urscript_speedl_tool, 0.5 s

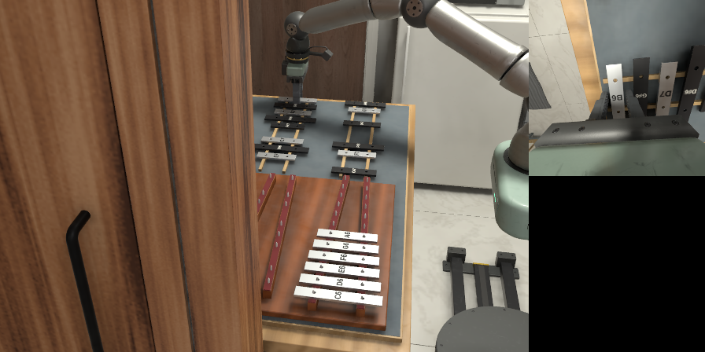R 76 826 1745, 0 100 0, -21 0 -98, 32. Base. Camera 1714, -2 53 85, 100 3 0

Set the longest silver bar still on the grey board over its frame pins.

speedl(in_tool([0.000, 0.000, 0.001, 0.00, 0.00, 0.00]), a=5)
rq_move(194)
set_base([0.000, 0.000, 0.000])
